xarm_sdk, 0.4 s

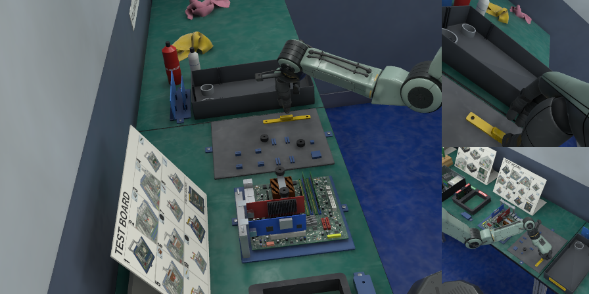R 633 -324 60, -1 0 -100, 19 -98 0, 22, tips 20 36 148, 31 77 150, 9 77 150, -13 49 79. Base. Camera 490 1070 991, 20 -77 -61, -98 -16 -12
arm.set_servo_cartesian([632.8, -323.8, 59.6, -179.9, 0.3, 10.8])
arm.set_gripper_position(162)
arm.move_thumb(19.7, 35.8, 148.4)
arm.move_index(30.6, 76.7, 150.0)
arm.move_middle(8.5, 77.0, 149.7)
arm.move_ring(-13.3, 48.7, 79.4)
base.move(0.0, 0.0, 0.0)

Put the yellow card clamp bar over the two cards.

arm.set_servo_cartesian([632.8, -323.9, 35.5, -179.9, 0.3, 10.8])
arm.set_gripper_position(155)
arm.move_thumb(18.7, 35.8, 148.4)
arm.move_index(30.7, 76.2, 150.1)
arm.move_middle(8.5, 76.0, 149.7)
arm.move_ring(-13.5, 48.7, 78.8)
